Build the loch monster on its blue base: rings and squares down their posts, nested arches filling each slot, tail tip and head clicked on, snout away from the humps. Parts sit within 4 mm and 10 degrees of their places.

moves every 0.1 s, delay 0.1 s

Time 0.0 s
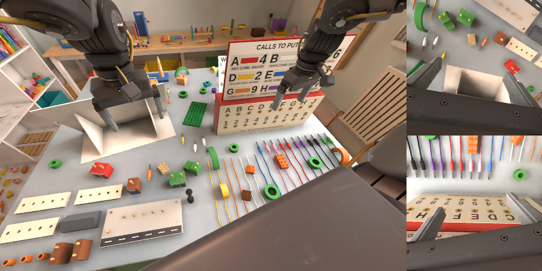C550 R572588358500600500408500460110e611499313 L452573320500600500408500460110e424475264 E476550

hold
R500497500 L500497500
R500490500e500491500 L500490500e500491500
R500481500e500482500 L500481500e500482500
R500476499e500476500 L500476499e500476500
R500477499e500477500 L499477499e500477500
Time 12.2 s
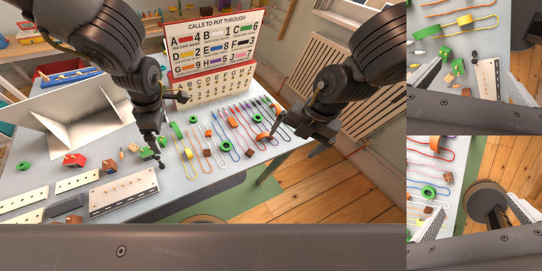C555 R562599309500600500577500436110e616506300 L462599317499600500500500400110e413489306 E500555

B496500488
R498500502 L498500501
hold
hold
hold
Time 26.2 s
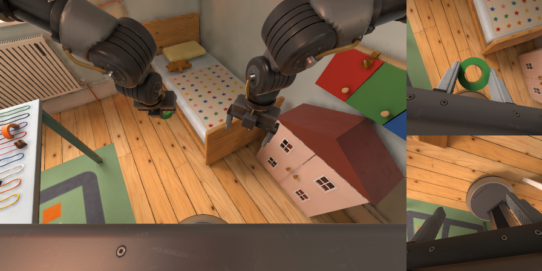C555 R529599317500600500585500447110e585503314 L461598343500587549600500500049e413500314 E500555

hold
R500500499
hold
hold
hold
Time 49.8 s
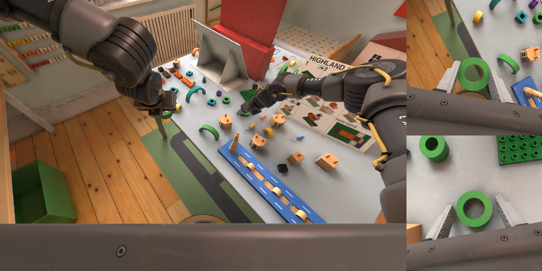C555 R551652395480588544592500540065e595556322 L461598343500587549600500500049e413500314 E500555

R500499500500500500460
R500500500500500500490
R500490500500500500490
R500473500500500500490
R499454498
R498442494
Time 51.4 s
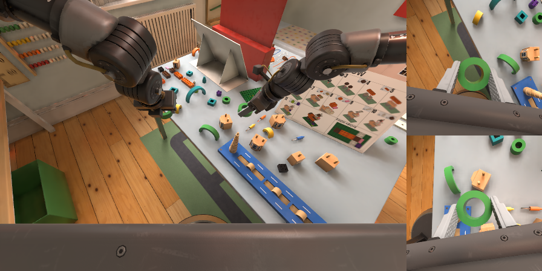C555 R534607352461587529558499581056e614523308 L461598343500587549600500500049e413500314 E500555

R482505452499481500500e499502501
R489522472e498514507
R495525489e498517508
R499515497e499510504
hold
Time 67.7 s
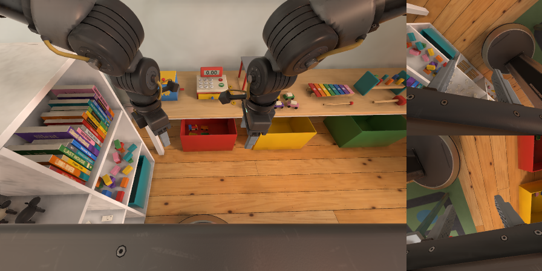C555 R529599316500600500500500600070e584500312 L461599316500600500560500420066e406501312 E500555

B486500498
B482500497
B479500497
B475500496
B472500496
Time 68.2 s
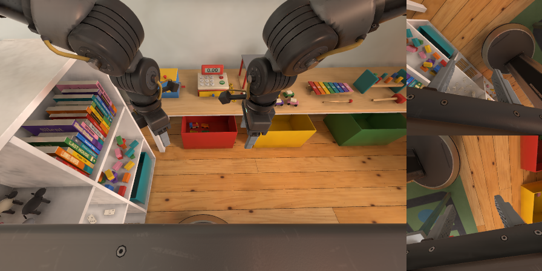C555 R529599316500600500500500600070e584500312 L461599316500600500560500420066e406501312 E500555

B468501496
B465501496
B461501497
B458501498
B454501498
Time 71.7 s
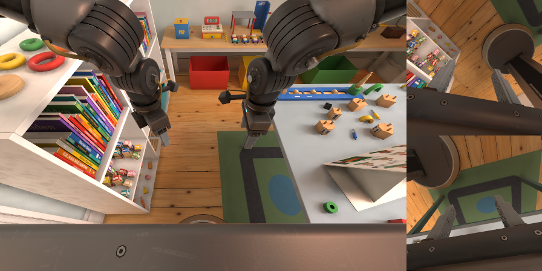C555 R529599317500600500500500600070e584500313 L461599316500600500560500420066e406501313 E500555

B433500501
B437500501
B438500501
B441500501
B442500501
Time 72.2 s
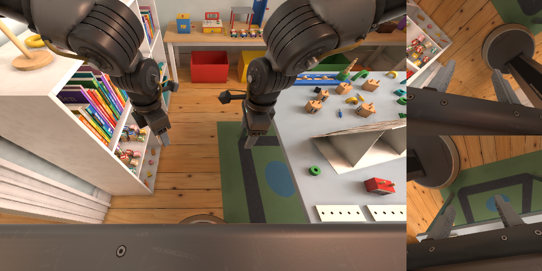C555 R529599317500600500500500600070e584500313 L461599316500600501560500420066e406501313 E500555

B446500501
B448500501
B451500501
B454500501
B458500500
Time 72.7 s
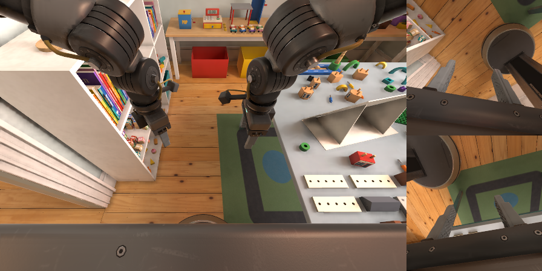C555 R529599316500600500500500600070e584500310 L461599316500600500560500420066e406501310 E500555

B460500500
B464500500
B467500501
B471500501
B474500500
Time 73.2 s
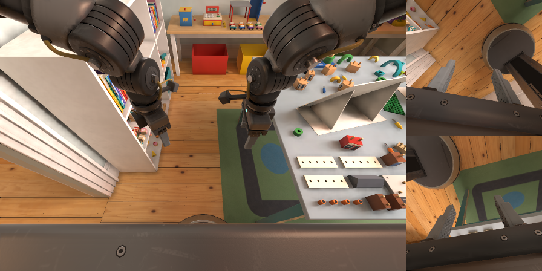C555 R529599317500600500500500600070e584500311 L461599316500600500560500420066e406501311 E500555

B478500500
B482500500
B485500500
B489500500
B493500500
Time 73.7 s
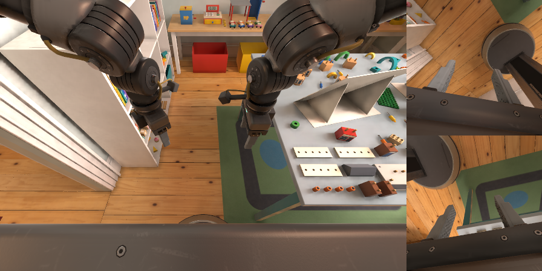C555 R529599317500600500500500600070e584500313 L461599316500600500560500420066e406501313 E500555

B496500500
B498500497
B499500491
B498500482
B495500474
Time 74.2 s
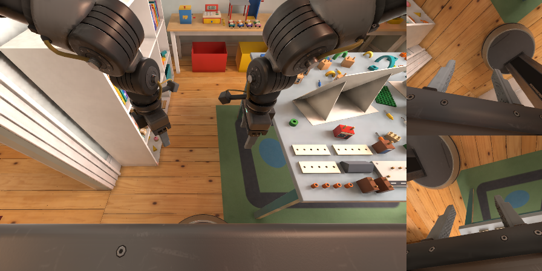C555 R529599316500600500500500600070e584500312 L461599316500600500560500420066e406501313 E500555

B493500466
B493500459
R501500499 L501499499 B492500451
R501500500 L501500501 B490501444
B488501438
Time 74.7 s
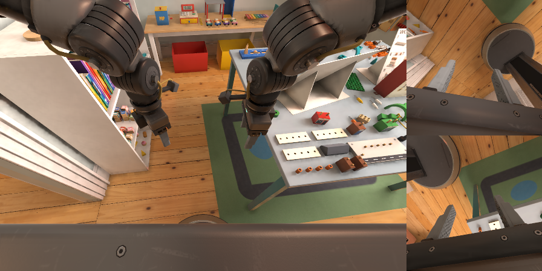C555 R529599316500600500500500600070e584500313 L462599316500600500560500420066e406501313 E500555

B488501434
B487501429
B486501424
R500500500 L501500500 B485501420
R501500499 B485501418
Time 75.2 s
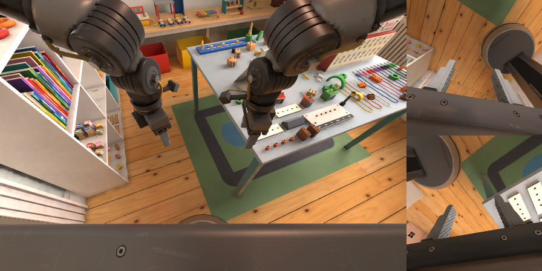C555 R529599316500600500500500600070e587500309 L462599316500600500560500420066e409501314 E500555

B485501416
B485501416
B484501416
B484501417
B485501418
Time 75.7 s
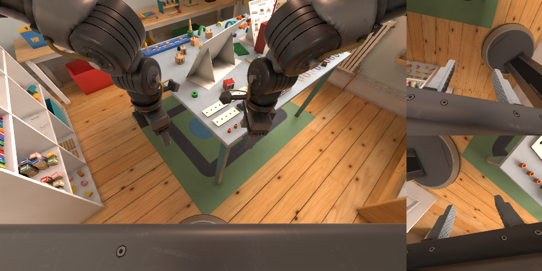C555 R529599316500600500500500600070e584500312 L462599316500600500560500420066e407501313 E500555

B486501420
B486501425
L499500500 B487501429
B488501433
B488501437
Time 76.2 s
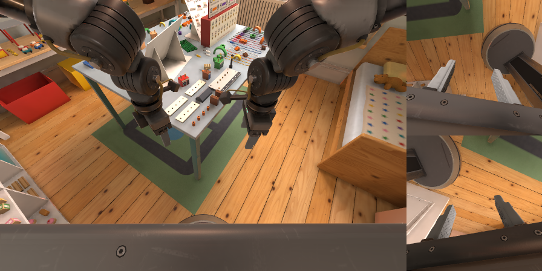C555 R529599316500600500500500600070e584500312 L462599316500600500560500420066e406501313 E500555

B489501444
B491501452
L499500500 B493501459
R498500501 B494501467
B495500474
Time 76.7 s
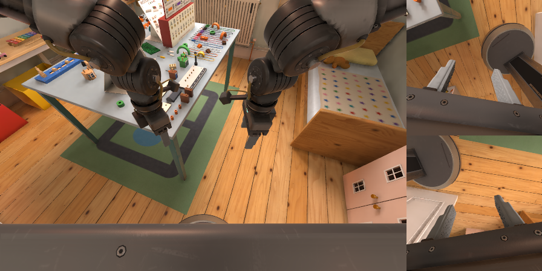C555 R529599316500600500500500600070e584500313 L462599316500600500560500420066e406501313 E500555

L499500500 B497500482
R499500500 L498500499 B498500490
B502500495
B509500492
B518500483
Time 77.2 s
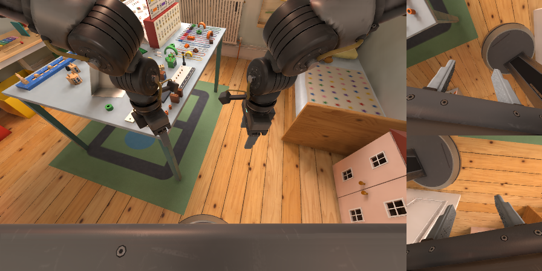C555 R529599317500600500500500600070e584500313 L461599316500600500560500420066e406501313 E500555

B528500473
R502501503 L503501503 B537499463
R502501502 B545498455
B552498449
B558497445
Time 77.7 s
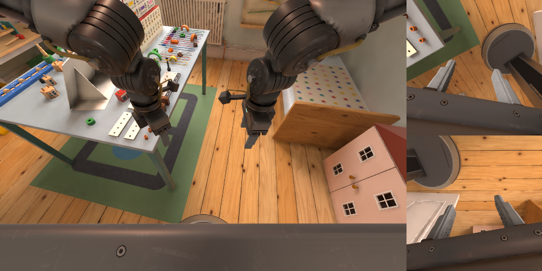C555 R529599317500600500500500600070e586500314 L462599316500600501560500420066e409501317 E500555

B564497439
B567496437
R502501501 B569496434
R502500500 B570496433
B570496434
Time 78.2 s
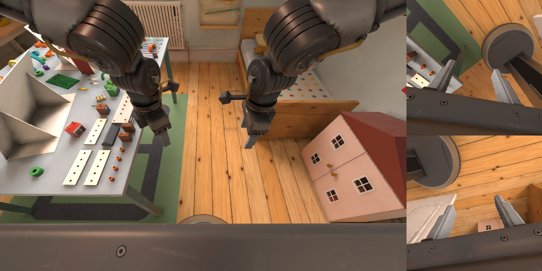C555 R529599316500600500500500600070e584500312 L462599316500600500560500420066e407501312 E500555

B568496435
B565496438
B561496443
B554497450
R500499498 B547498458
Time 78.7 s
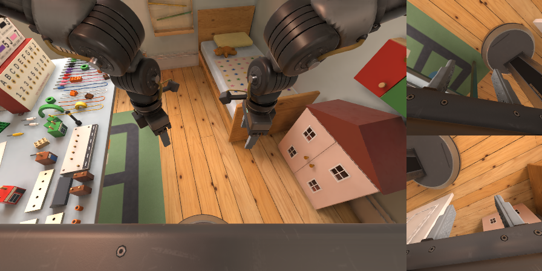C555 R529599316500600499500501600070e586500313 L462599316500600500560500420066e409501317 E500555

B538498466
B529499472
B520499482
R499499498 L499499498 B510499491
hold
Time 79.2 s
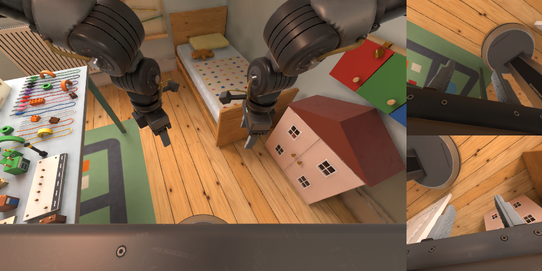C555 R529599316500600499500501600070e584500312 L462599316500600500560500420066e406501312 E500555

hold
hold
hold
hold
hold
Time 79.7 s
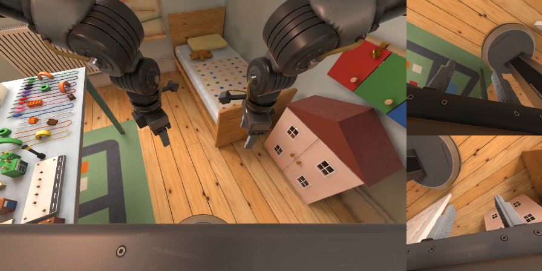C555 R529599316500600500500500600070e584500313 L461599316500600500560500420066e406501313 E500555

hold
B500500500
B502500502
B507500506
B513500513
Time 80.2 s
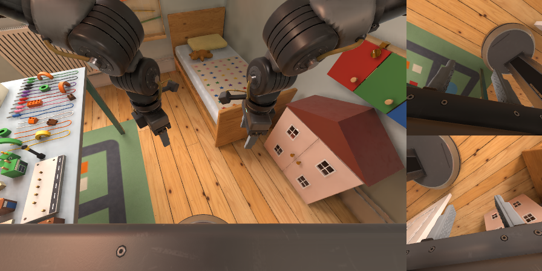C555 R529599316500600500500500600070e584500313 L461599316500600500560500420066e406501313 E500555

B520500521
B526501527
B533501534
R499500501 B540502539
L499501501 B545502543
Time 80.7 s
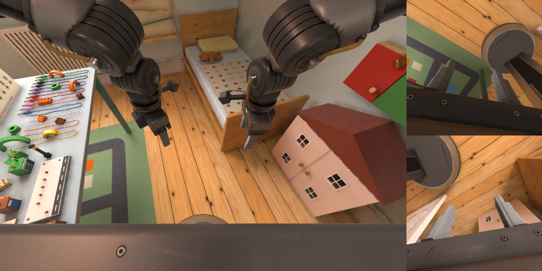C555 R529599316500600500500500600070e582500316 L461599316500600501560500420066e405501314 E500555

B550503548
B555503552
R498500500 B560503556
B564504559
B566504562
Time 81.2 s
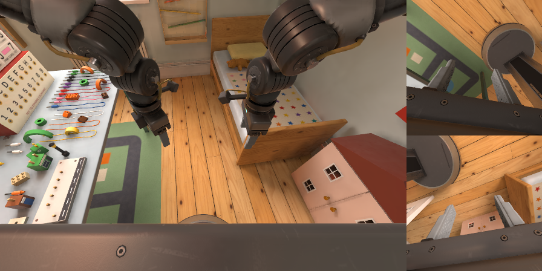C555 R529599317500600500500500600070e583500313 L461599316500600501560500420066e406501313 E500555

B570505564
L498500500 B572505566
B573505566
B575505567
B574505567
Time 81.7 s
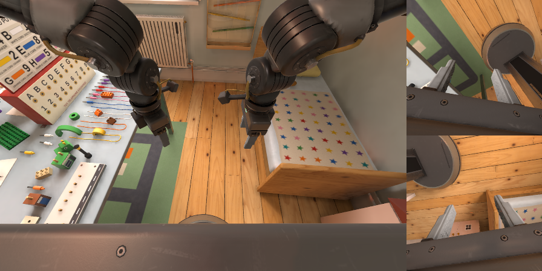C555 R528599316500600500500500600070e583500313 L461599316500600500560500420066e405501313 E500555

B574505567
B573505566
B572505565
B569505562
B567504559
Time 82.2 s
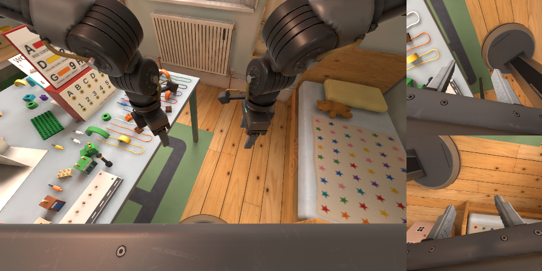C555 R528599316500600500500500600070e581500319 L461599316500600500560500420066e403501314 E500555

B564504557
B559504554
L500499499 B555503551
B550503544
B545502540
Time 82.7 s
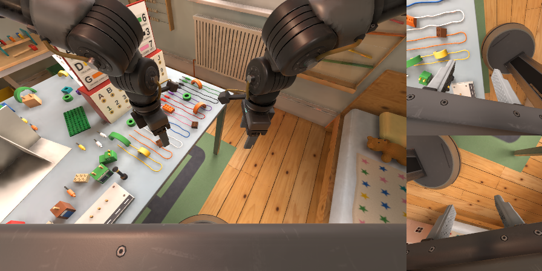C555 R528599316500600499500501600070e583500312 L461599316500600500560500420066e406501312 E500555

B540502535
B533502529
B527502524
R501499498 B521501516
L501499498 B514501510
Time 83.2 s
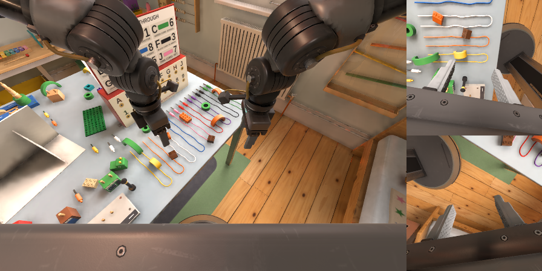C555 R529599316500600499500501600070e583500312 L461599316500600500560500420066e406501312 E500555

B507501505
hold
hold
hold
hold
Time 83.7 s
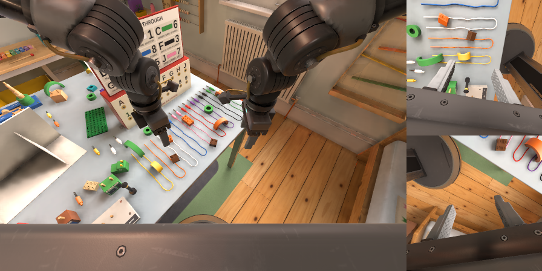C555 R529599316500600500500500600070e583500313 L461599316500600500560500420066e406501313 E500555

hold
hold
hold
R499501502500501500495 L498501501500500500495
R494505516500506503500 L490508513500498500500
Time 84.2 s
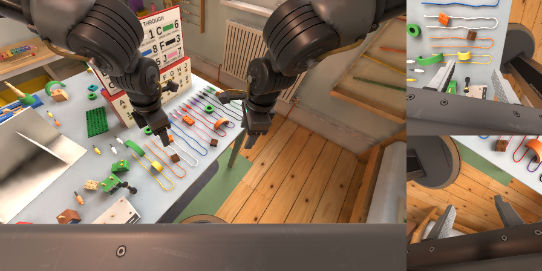C555 R529599316500600500500500600070e584500313 L461599316500600500560500420066e406501313 E500555

R489511532500511506500 L480517526500497500500
R484517548501516509500 L471525539500495500500
R480520557502520510500 L466529546500494500500
R479521562503522510500e497528514 L463531548500494500500
R480521562504522510500 L463531548501494500500
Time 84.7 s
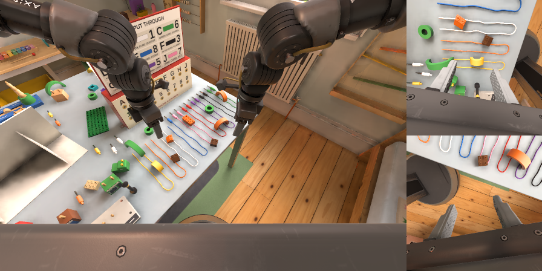C555 R523605333489599502521501598065e585510317 L451608330500600500564500424061e398510314 E500555

R480520561505522510500 L463530548501494500500e489523504
R479521562506522510500 L463531547501494500500e494525506
R480520563507521510500 L466536544501494500500e493536508
R480520563508521510500 L471542538501495500500e498541510
R480520564508522509500 L481544525501497500500
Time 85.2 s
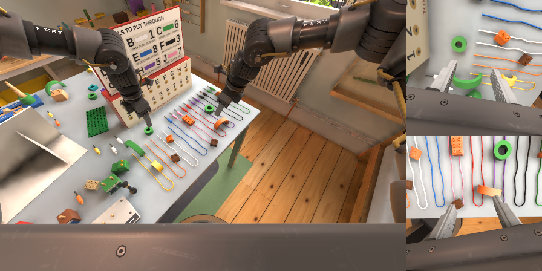C555 R513616365476596516556501583065e578525324 L432624354500600500572500431061e392525318 E500555

R480521563509522508500 L491538512
R483527558509521507500 L498522503
R486534549508518506500 L501507501
R491537532506512504500
R495534515
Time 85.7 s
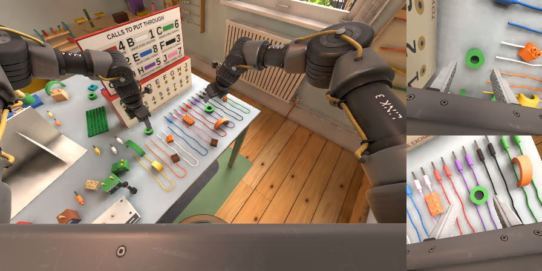C555 R504629395473589537581500558065e564544329 L427639360500600500574500433061e393537320 E500555

R498521504
hold
R499500500
hold
hold
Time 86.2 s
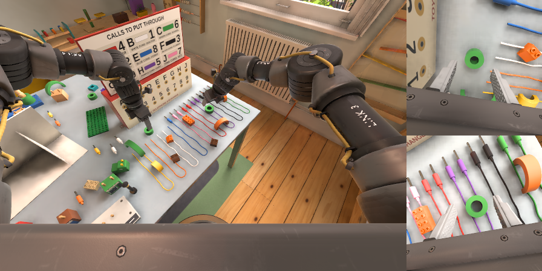C555 R503638399474588541584500554065e560552329 L427639361500600501574500433061e393537320 E500555

R500515500 L500514500
R499528500 L500528500
R499536501 L500535500499499501500
R499531502 L500530501
R500520500 L500519500500500500500
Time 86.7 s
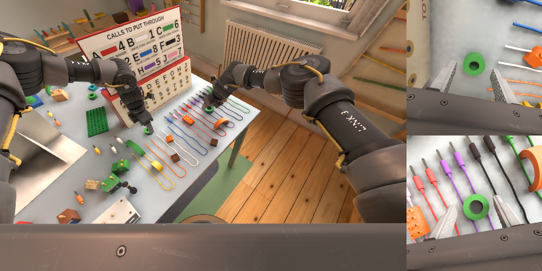C555 R502647399474588541584500554065e557559328 L427648361500600500574500433061e395543322 E500555

L501507499
hold
hold
hold
hold
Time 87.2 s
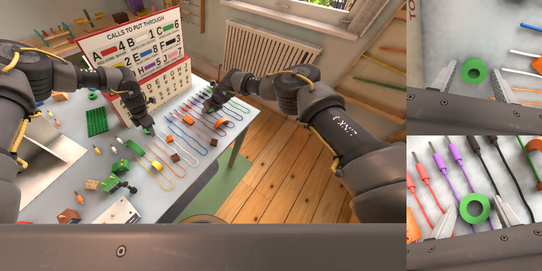C555 R502652399474587541584500554065e556563328 L427653361500600500574500433061e396547322 E500555

hold
L500499501
hold
R500500501
hold
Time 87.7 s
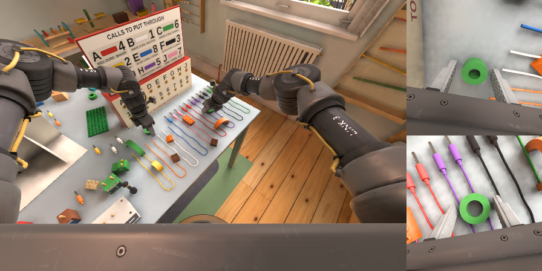C555 R502652399474587541584500554065e556563328 L427653361500600500574500433061e396547322 E500555

R500500500
hold
R501500499500500500460 L501500499500500500460
R500500500500500500460 L501500500500500500460
R500500500500500500460 L500500500500500500460
R500500500500500500460 L500500500500500500460
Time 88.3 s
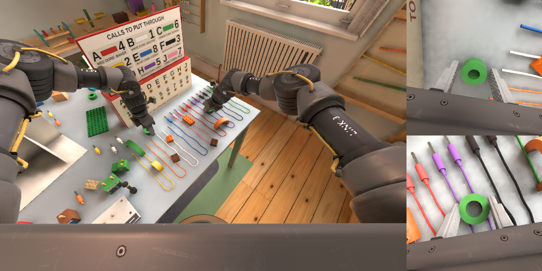C555 R502652400474587541584500554050e556563328 L427653361500600500574500433055e396547322 E500555

R500500500500500500490 L500500499500500500460
R500500500500500500490
R500491499500500500490 L500490500
R500475499 L500472500
R500457499 L501453499
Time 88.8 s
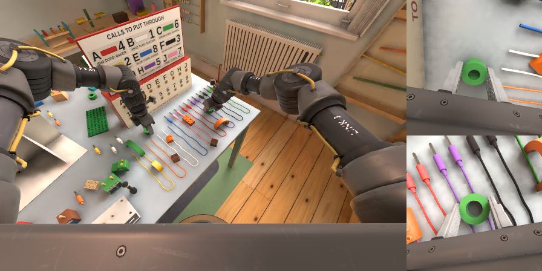C555 R502650399474587541584500554049e556562328 L427651361500600500574500433040e396546322 E500555

R501445497e513458503 L503440496
R506442489500503500500e520453501 L510439487500505500500e494475494
R511448476500507500500 L520447473499514500500e496463491
R517457464499511500500 L528456462499522500500
R522465455499513500500 L535462454500526500500
